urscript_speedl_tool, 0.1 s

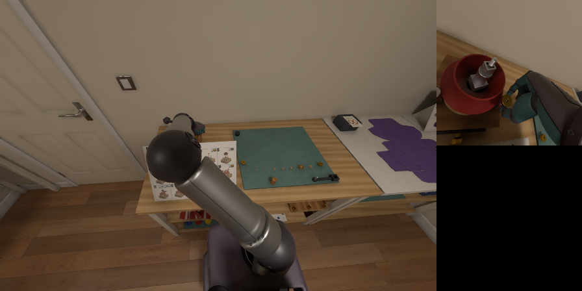R -129 601 576, 0 100 1, 30 0 95, 16, tips 16 25 125, 15 67 126, 7 45 69, -10 41 62, -22 41 56. Base. Camera 759, 0 76 65, 100 0 0

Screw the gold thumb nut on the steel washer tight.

speedl(in_tool([0.000, 0.000, 0.000, 0.00, 0.00, 0.00]), a=5)
rq_move(205)
set_thumb([-0.063, 0.010, 0.000])
set_index([0.054, -0.015, 0.000])
set_middle([0.000, 0.000, 0.000])
set_ring([0.000, 0.000, 0.000])
set_little([0.000, 0.000, 0.000])
set_base([0.000, 0.000, 0.00])
